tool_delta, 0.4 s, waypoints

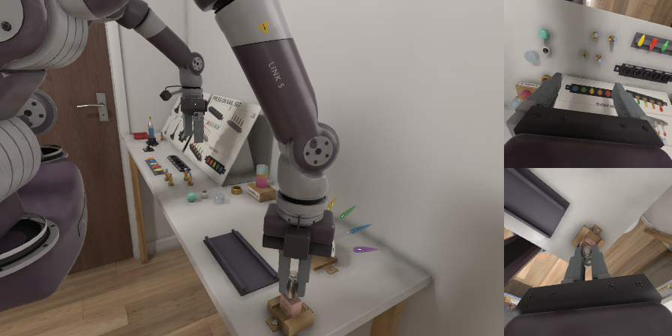R 74 311 352, 0 100 0, 98 0 -21, 17. L -187 214 909, 0 100 0, -50 0 87, 94. Base. Camera 1231, 1 33 94, 100 -4 0

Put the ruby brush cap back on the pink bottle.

R500500502500500595515 L500500500500500500500 B500500500
